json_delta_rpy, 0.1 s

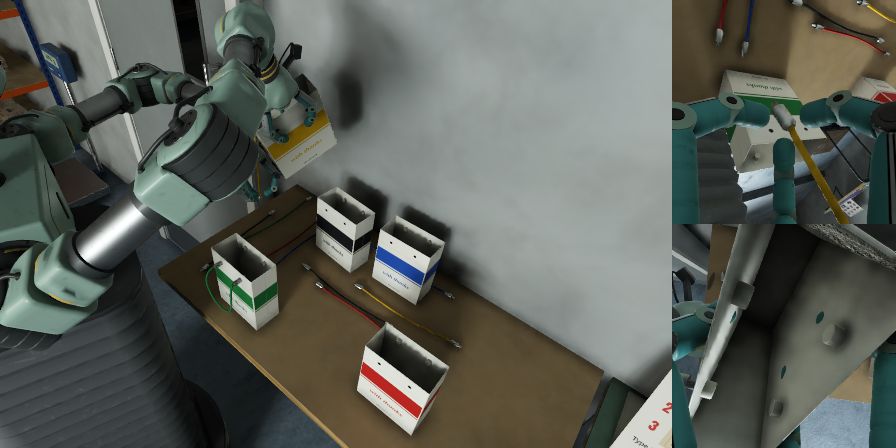R 564 3 1340, 42 20 -89, 2 -98 -21, 64, tips 0 -50 147, 31 18 145, -26 22 145. L 511 80 1098, 9 -45 -89, 93 -27 24, 26, tips 0 22 133, 18 -10 133, -19 -11 133. Base. Camera 227 -730 1801, 40 62 -68, 87 -49 6

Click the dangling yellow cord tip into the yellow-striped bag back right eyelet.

{"right": {"grip": 0.34}, "left": {"position": {"x": -0.6, "y": 0.0, "z": -1.2}, "grip": 0.13, "thumb": {"thumb_x": 0.0, "thumb_y": -1.5, "thumb_z": 0.1}, "index": {"index_x": -1.5, "index_y": 0.8, "index_z": 0.1}, "middle": {"middle_x": 1.3, "middle_y": 0.7, "middle_z": 0.0}}}
